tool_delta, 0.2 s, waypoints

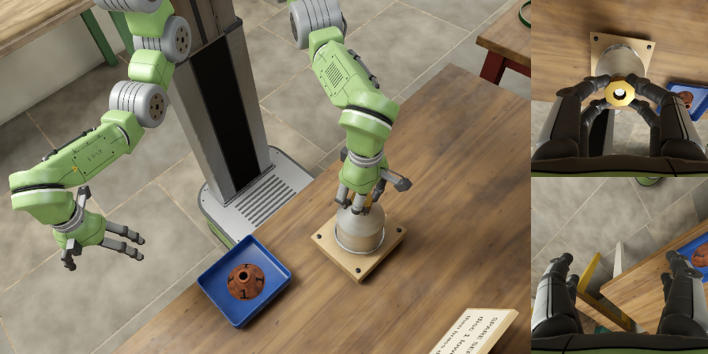R -454 785 387, 0 100 0, 100 0 9, 126, tips 18 -74 147, 18 74 147, -18 74 147, -18 -74 147. L 94 762 461, 0 100 0, -66 0 -75, 20, tips 21 17 145, 18 -19 146, -18 -17 146, -18 19 146. Base. Camera 943, -11 81 57, 99 14 0

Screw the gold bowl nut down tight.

Rt500500500i500500500m500500500r500500500 L501500499500501514485t497480490i501532484m501529485r501468484 B500500500
